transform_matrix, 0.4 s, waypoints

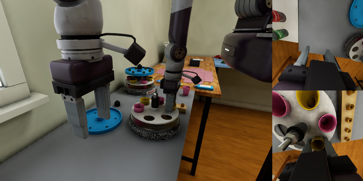R 297 -20 84, -1 -1 -100, -1 -100 1, 44. L 383 340 212, 0 0 -100, -1 -100 0, 55. Base. Camera 209 515 370, 39 -84 -38, -91 -42 -1
right matrix: 1.000 -0.007 -0.008 0.297 -0.007 -1.000 -0.006 -0.020 -0.008 0.006 -1.000 0.084; gripper: 0.044
left matrix: 1.000 -0.013 0.001 0.383 -0.013 -1.000 0.000 0.340 0.001 0.000 -1.000 0.212; gripper: 0.055
base: 0.000 0.000 0.000

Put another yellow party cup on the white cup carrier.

right matrix: 1.000 -0.007 -0.006 0.298 -0.007 -1.000 -0.004 -0.020 -0.006 0.004 -1.000 0.083; gripper: 0.055
left matrix: 1.000 -0.014 0.004 0.383 -0.014 -1.000 -0.005 0.339 0.004 0.005 -1.000 0.212
base: 0.001 0.000 0.000
